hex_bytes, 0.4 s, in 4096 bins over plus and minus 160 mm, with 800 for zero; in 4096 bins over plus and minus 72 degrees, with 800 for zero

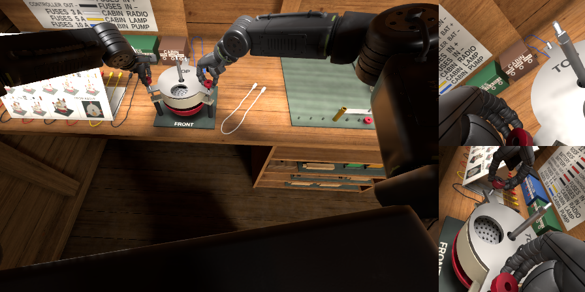R -36 439 492, 0 100 -1, -82 0 57, 22, tips 13 21 104, 21 56 106, 5 55 105, -9 36 47, -19 35 43. L -239 434 501, 1 100 0, 14 -1 -99, 23, tips 13 -20 104, 21 -56 105, 4 -55 105, -9 -36 47, -18 -35 43. Base. Camera 1444, 0 87 50, 100 0 0

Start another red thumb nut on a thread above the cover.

80580585E800800800E81800800800800800800800800800800800800800800800800800800800800800E61800800800800800800800800800800800800800800800800800800
